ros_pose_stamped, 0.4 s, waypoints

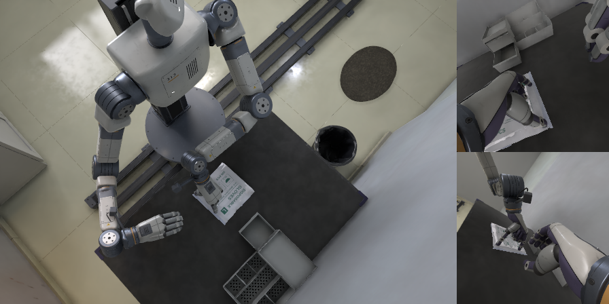R 434 -357 831, 25 56 -79, 31 73 61, 40, tips 15 19 124, 21 74 126, 4 74 125, -12 75 122, -27 77 109. L 463 -228 741, 2 -26 -97, -100 -7 0, 60, tips 15 4 124, 15 -98 125, 6 -44 74, -10 -40 66, -21 -39 60. Base. Camera 620 -260 2080, -18 17 -97, 69 72 0
right_pose: {position: {x: 0.4340, y: -0.3569, z: 0.8310}, orientation: {x: 0.189, y: 0.927, z: 0.318, w: 0.068}}
right_gripper: {position: 0.0398}
right_thumb: {thumb_x: 0.0151, thumb_y: 0.0193, thumb_z: 0.1242}
right_index: {index_x: 0.0210, index_y: 0.0739, index_z: 0.1256}
right_middle: {middle_x: 0.0040, middle_y: 0.0743, middle_z: 0.1254}
right_ring: {ring_x: -0.0124, ring_y: 0.0750, ring_z: 0.1218}
right_little: {little_x: -0.0273, little_y: 0.0769, little_z: 0.1091}
left_pose: {position: {x: 0.4628, y: -0.2282, z: 0.7414}, orientation: {x: 0.724, y: -0.677, z: 0.096, w: 0.089}}
left_gripper: {position: 0.0601}
left_thumb: {thumb_x: 0.0151, thumb_y: 0.0044, thumb_z: 0.1245}
left_index: {index_x: 0.0149, index_y: -0.0976, index_z: 0.1254}
left_middle: {middle_x: 0.0062, middle_y: -0.0438, middle_z: 0.0741}
left_ring: {ring_x: -0.0099, ring_y: -0.0402, ring_z: 0.0660}
left_little: {little_x: -0.0212, little_y: -0.0390, little_z: 0.0597}
base: {forward: 0.0000, left: 0.0000, turn_left: 0.000}

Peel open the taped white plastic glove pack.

right_pose: {position: {x: 0.4341, y: -0.3569, z: 0.8311}, orientation: {x: 0.189, y: 0.927, z: 0.318, w: 0.068}}
right_gripper: {position: 0.0400}
right_thumb: {thumb_x: 0.0154, thumb_y: 0.0190, thumb_z: 0.1244}
right_index: {index_x: 0.0210, index_y: 0.0734, index_z: 0.1254}
right_ring: {ring_x: -0.0124, ring_y: 0.0749, ring_z: 0.1218}
right_little: {little_x: -0.0272, little_y: 0.0766, little_z: 0.1096}
left_pose: {position: {x: 0.4628, y: -0.2268, z: 0.7414}, orientation: {x: 0.724, y: -0.677, z: 0.096, w: 0.089}}
left_gripper: {position: 0.0598}
left_index: {index_x: 0.0146, index_y: -0.0980, index_z: 0.1258}
left_middle: {middle_x: 0.0062, middle_y: -0.0438, middle_z: 0.0742}
left_ring: {ring_x: -0.0099, ring_y: -0.0403, ring_z: 0.0660}
left_little: {little_x: -0.0212, little_y: -0.0394, little_z: 0.0593}
base: {forward: 0.0001, left: -0.0001, turn_left: 0.001}
